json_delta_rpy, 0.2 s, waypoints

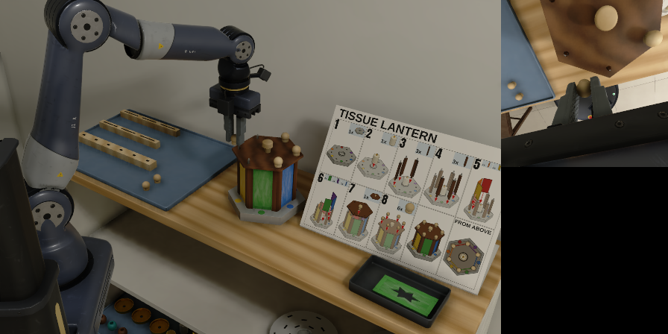R 293 -389 206, 1 0 -100, -60 -80 0, 19. Base. Camera -862 -384 842, 85 -3 -53, -3 -100 1

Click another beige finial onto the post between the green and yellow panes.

{"arm": {"position": {"x": -21.6, "y": -27.7, "z": -5.0}, "rotation": {"roll": -0.3, "pitch": 0.2, "yaw": 0.0}, "grip": 0.00}}
